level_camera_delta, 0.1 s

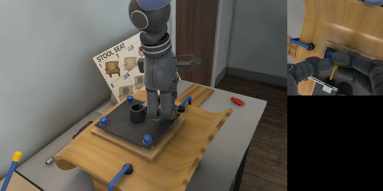R 40 372 506, 14 98 16, -32 20 -93, 2, tips 0 -14 159, 15 4 158, -15 16 161. Base. Camera 625, -4 54 84, 100 7 0

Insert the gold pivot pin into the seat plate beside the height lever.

R496503502499501501498t500505497i500501500m500491496
